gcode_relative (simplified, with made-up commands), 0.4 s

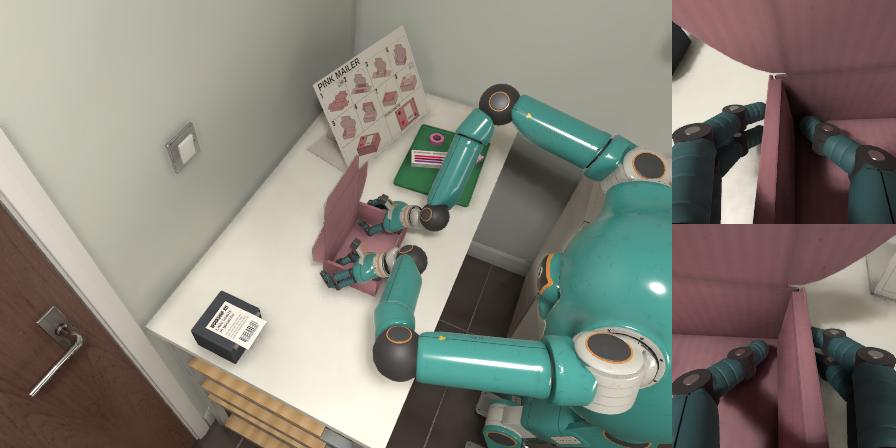R 627 -115 825, 81 -12 -58, 0 -98 21, 27, tips 0 -22 145, 12 22 147, -12 21 147. L 631 93 830, 81 12 -57, 1 -98 -20, 26, tips 0 22 145, 12 -21 147, -12 -21 147. Base. Camera 321 694 1880, 28 -56 -78, -90 -45 0

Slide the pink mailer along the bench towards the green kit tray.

T1 G91 G1 X-2.0 Y-1.5 Z21.1 A6.8 B8.7 C0.0 S73.9
T1 M100 (thumb) 0.0 -26.2 0.5
T1 M100 (index) 0.0 24.6 0.0
T1 M100 (middle) 0.0 26.6 0.3
T2 G91 G1 X-1.4 Y-0.2 Z19.0 A-6.0 B8.4 C1.2 S39.4
T2 M100 (thumb) 0.0 5.9 0.2
T2 M100 (index) 0.0 -6.6 0.4
T2 M100 (middle) 0.0 -6.3 0.2
